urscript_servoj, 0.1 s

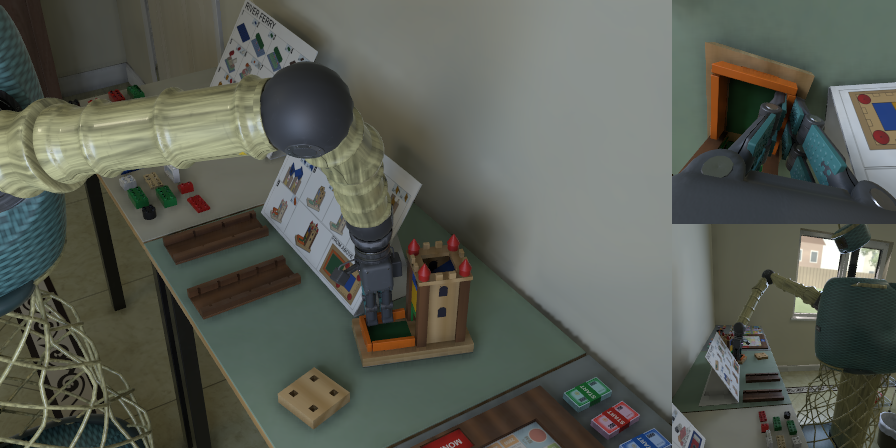R joints 119 46 20 111 -92 -38 76, 653 -379 48, 8 -2 -100, 35 94 1, 7. Torso joints 700. Base. Camera -11 -1412 1140, 40 71 -58, 87 -50 -2
servoj([2.0774, 0.8012, 0.3551, 1.9440, -1.6002, -0.6562, 1.3324])
rq_move(239)
set_torso([0.700])
set_base([0.000, 0.000, 0.0000])

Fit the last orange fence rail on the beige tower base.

servoj([2.0794, 0.8023, 0.3547, 1.9439, -1.5961, -0.6574, 1.3280])
rq_move(255)
set_base([0.000, 0.000, 0.0001])
